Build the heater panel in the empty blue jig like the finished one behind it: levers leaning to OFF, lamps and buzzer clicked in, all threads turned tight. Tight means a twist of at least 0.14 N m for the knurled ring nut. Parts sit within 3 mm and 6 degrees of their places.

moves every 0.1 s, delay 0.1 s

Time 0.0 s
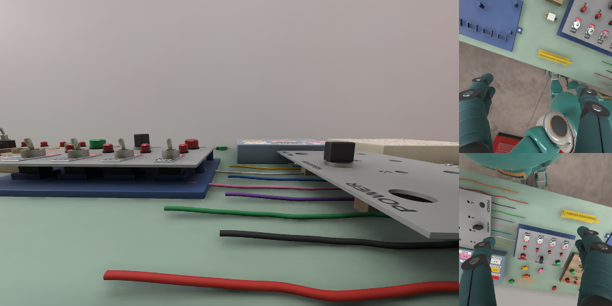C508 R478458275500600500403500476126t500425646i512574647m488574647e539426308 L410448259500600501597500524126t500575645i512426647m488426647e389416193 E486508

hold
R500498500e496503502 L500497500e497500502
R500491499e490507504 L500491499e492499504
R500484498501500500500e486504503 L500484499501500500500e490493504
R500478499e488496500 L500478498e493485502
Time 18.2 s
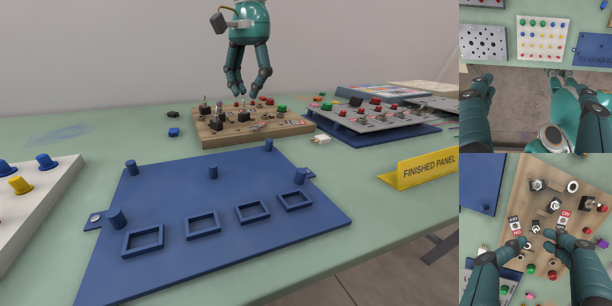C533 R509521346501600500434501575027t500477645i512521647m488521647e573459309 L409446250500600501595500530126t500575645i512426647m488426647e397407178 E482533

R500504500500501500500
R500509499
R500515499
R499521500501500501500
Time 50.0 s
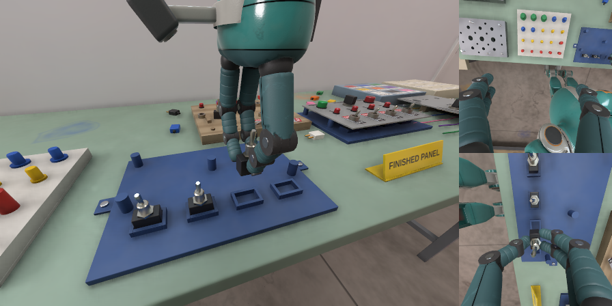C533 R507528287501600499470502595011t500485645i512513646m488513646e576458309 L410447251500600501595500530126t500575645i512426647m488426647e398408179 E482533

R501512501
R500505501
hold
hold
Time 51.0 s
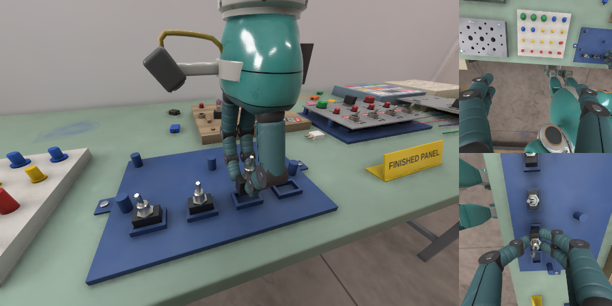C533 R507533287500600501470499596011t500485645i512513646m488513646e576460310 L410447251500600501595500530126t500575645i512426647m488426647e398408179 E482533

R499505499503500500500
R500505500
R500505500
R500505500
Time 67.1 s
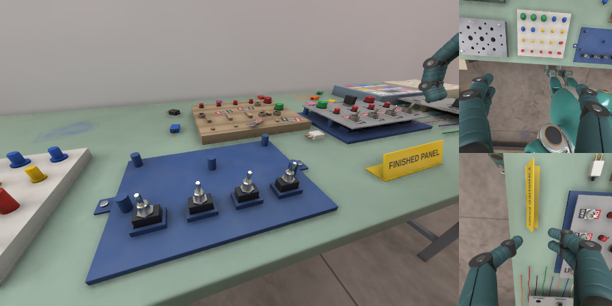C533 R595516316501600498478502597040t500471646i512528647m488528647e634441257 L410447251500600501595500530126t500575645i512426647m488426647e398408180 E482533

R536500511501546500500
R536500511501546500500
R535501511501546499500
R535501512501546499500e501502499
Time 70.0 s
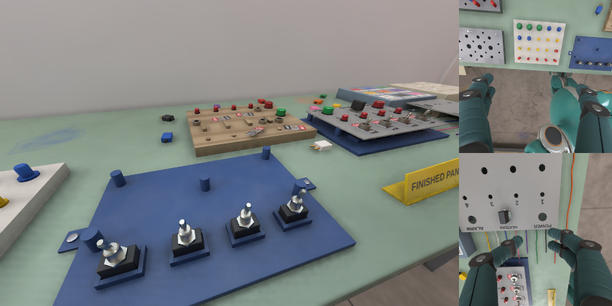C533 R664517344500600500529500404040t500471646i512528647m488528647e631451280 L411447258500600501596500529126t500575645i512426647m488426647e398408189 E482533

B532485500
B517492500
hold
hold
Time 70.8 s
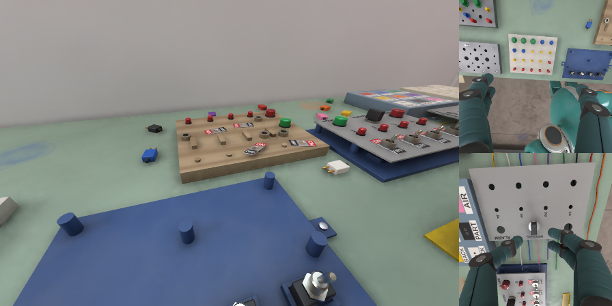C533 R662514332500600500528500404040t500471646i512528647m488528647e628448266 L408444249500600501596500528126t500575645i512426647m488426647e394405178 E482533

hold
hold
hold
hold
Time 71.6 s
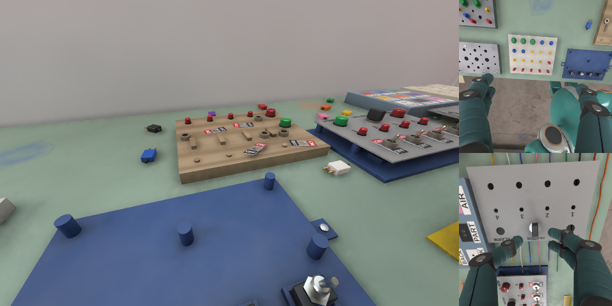C533 R662517331500600500528500404040t500471646i512528647m488528647e628449266 L408444249500600501596500528126t500575645i512426647m488426647e394405178 E482533

R498528500
R498524501
R499516501
R500508500
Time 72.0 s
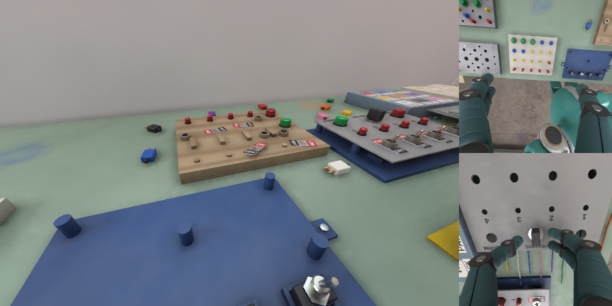C533 R661528331500600500528500404040t500471646i512528647m488528647e628453267 L408444249500600501596500528126t500575645i512426647m488426647e394405178 E482533

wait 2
R500500500
hold
Rt500505500i500496500m500496500
Rt500506500i500495500m500495500
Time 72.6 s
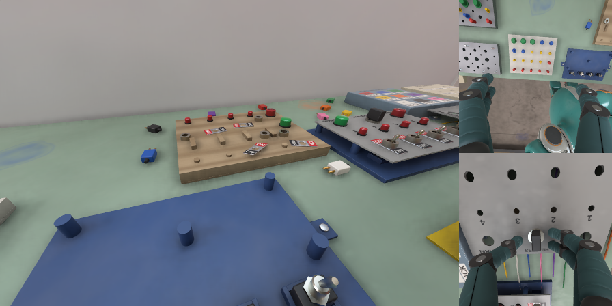C533 R661529331500600500528500404038t500472646i512527647m488527647e628453267 L408444249500600501596500528126t500575645i512426647m488426647e394405178 E482533

Rt500506500i500495500m500495500
Rt500506500i500495500m500495500
Rt500506500i500495500m500495500
Rt500506500i500495500m500495500
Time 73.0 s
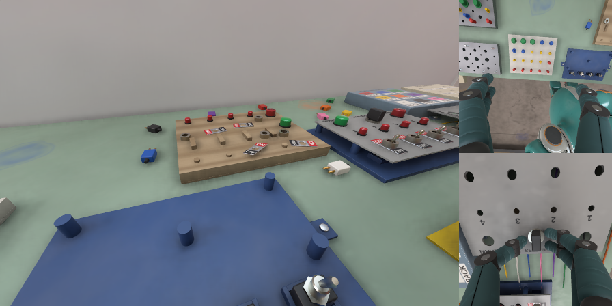C533 R661529331500600500528500404024t500480646i512521647m488521647e628453267 L408444249500600501596500528126t500575645i512426647m488426647e394405178 E482533

Rt500506500i500495500m500495500
Rt500506500i500495500m500495500
Rt500506500i500495500m500495500
Rt500506500i500495500m500495500
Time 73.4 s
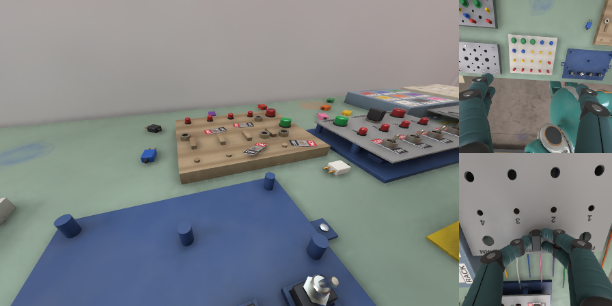C533 R661529331500600500528500404012t500486646i512516647m488515647e628453267 L408444249500600501596500528126t500575645i512426647m488426647e394405178 E482533

Rt500502499i500499499m500499499
Rt500516492i500488495m500488495
Rt500530481i500476488m500477488
Rt500538472i500469483m500469483
Rt500536473
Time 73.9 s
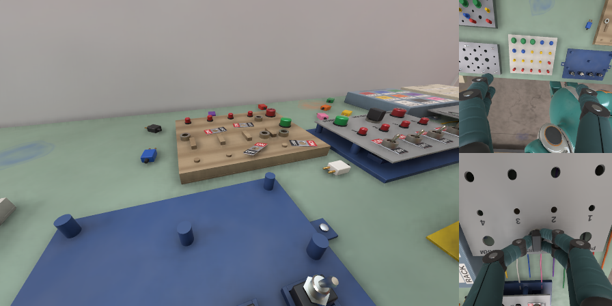C533 R661530331500600500528500404007t500489645i512514646m488514646e628453267 L408444249500600501596500528126t500575645i512426647m488426647e394405178 E482533

Rt500536474
Rt500535475
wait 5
R500498500
hold
hold
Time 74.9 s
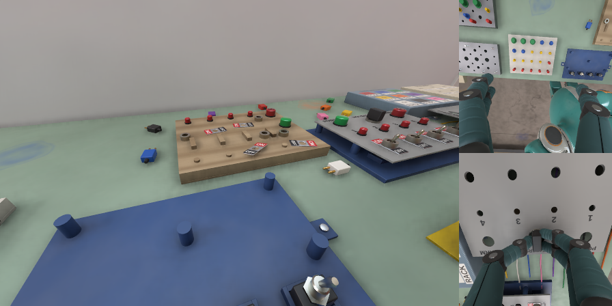C533 R661529331500600500528500404007t500490645i512514646m488514646e628453267 L408444249500600501596500528126t500575645i512426647m488426647e394405178 E482533

hold
R500498500
R500495500
R500489500
R500484500
R500477499
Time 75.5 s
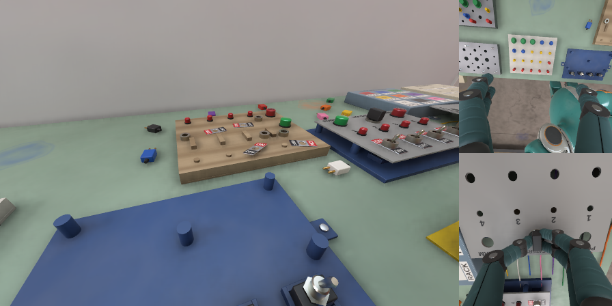C533 R661526331500600500528500404007t500490645i512514646m488514646e628452267 L408444249500600501596500528126t500575645i512426647m488426647e394405177 E482533

R499469499
R497466499500498500500
R493468499500494500500
R484476497500488499500
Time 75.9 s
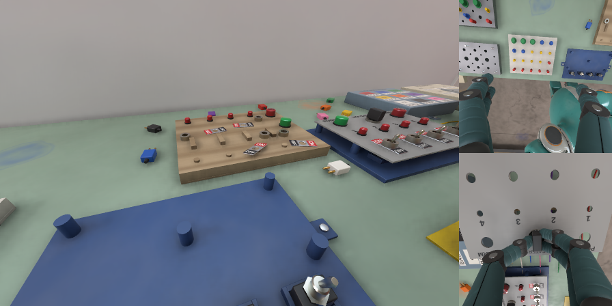C533 R660514331499600500530500405007t500490645i512514646m488514646e628447264 L408444249500600501596500528126t500575645i512426647m488426647e394405178 E482533

R477483495500482499500i500469483
R469491493500475500500
R464496492500471500500
R461498492500470500500
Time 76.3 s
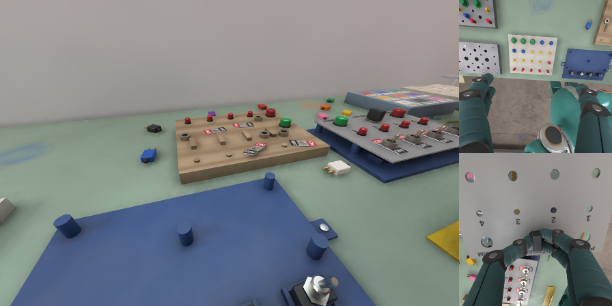C533 R651508329500600500554500416007t500490645i512514646m488514646e630443258 L408444249500600501596500528126t500575645i512426647m488426647e394405178 E482533

R461499492500469500500
R461499492500469500500
R461499492500469500500
R461499492500470500500
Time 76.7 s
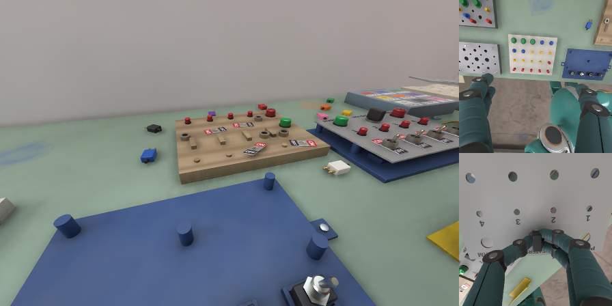C533 R631508325500600500589499454007t500490645i512514646m488514646e632438252 L408444249500600501596500528126t500575645i512426647m488426647e394405178 E482533

R461498492500469501500
R462498492500469501500
R461499491500469500500
R461499492500470500500
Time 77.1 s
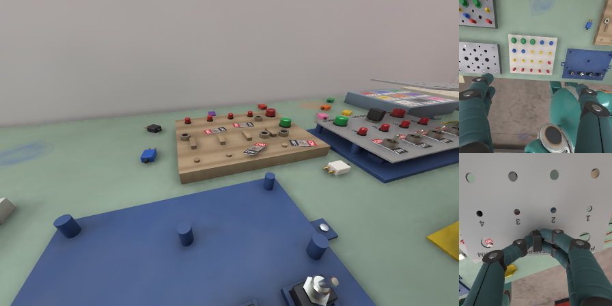C533 R614508322500600499600500501007t500490645i512514646m488514646e632438251 L408444249500600501596500528126t500575645i512426647m488426647e394405178 E482533

R461499492500470501500
R461499492500470501500
R461499491500469500500
R461498491500469500500
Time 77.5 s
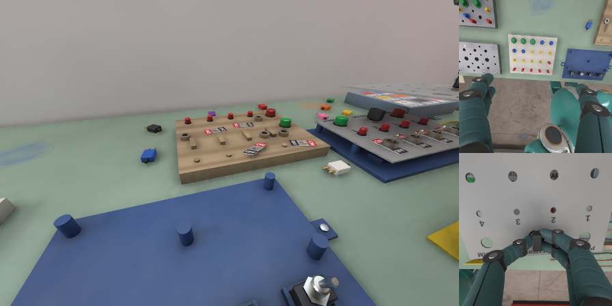C533 R597508318501600499589500546007t500490645i512514646m488514646e631439254 L408444249500600501596500528126t500575645i512426647m488426647e394405178 E482533

R461498492500470501500
R461499492500470501500t500534476i500468482
R460499491500469501500e492502516
R461499491500469501500
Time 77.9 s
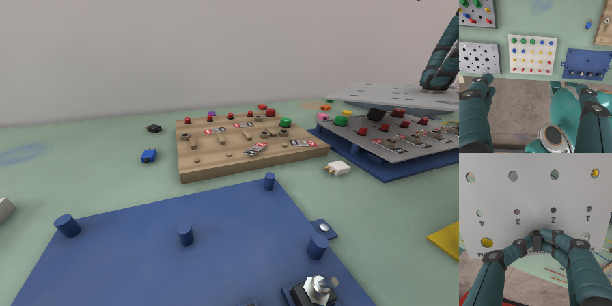C533 R580508315501600499558500581007t500490645i512514646m488514646e628441261 L408444249500600501596500528126t500575645i512426647m488426647e394405178 E482533

R461498492500469501500
R461499491500469501500
R460499491500469501500
R461499491500470501500
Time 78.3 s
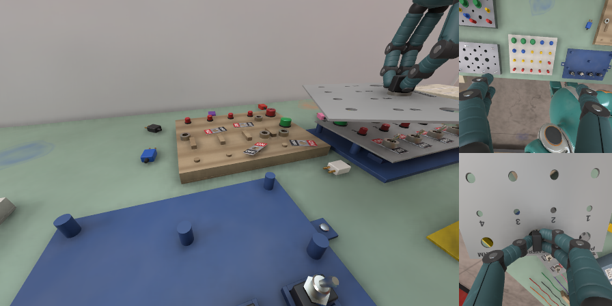C533 R563508311500600499514501599007t500490645i512514646m488514646e623443272 L408443249500600501596500528126t500575645i512426647m488426647e394405178 E482533

R461499492500470501500
R460499491500469501500
R461499491500469501500
R461499491500469501500
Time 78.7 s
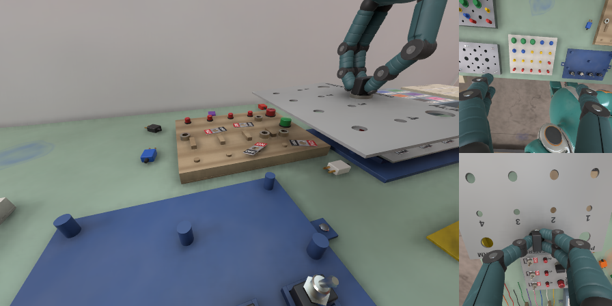C533 R545508308500600499467501594007t500490645i512514646m488514646e613447283 L408443249500600501596500528126t500575645i512426647m488426647e394405178 E482533

R461498491500470501500e470505524
R461498491499470501500e470503522
R461499491499469501500
R461500492500469501500
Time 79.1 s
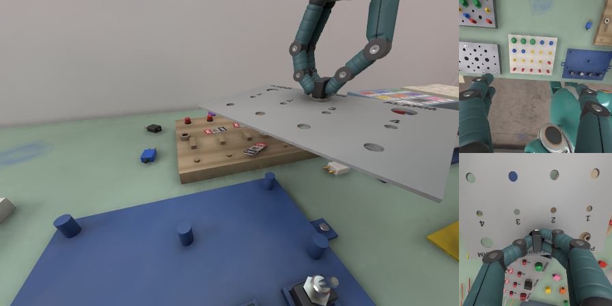C533 R528508304500600499428501569007t500490645i512514646m488514646e599449294 L408443249500600501596500528126t500575645i512426647m488426647e394404177 E482533

R461499492500469501500
R461498491500469501500
R461499490500469501500
R461499491499469501500
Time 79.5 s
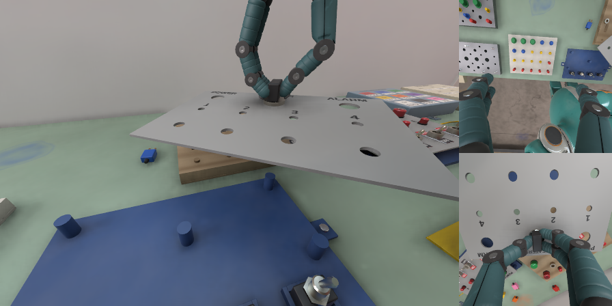C533 R511508301500600499404500528007t500490645i512514646m488514646e583452301 L408444249500600501596500528126t500575645i512426647m488426647e394405178 E482533

R462499492499470501500
R466499492500473501500e465500506
R472499493500477500500
R481498495500484500500
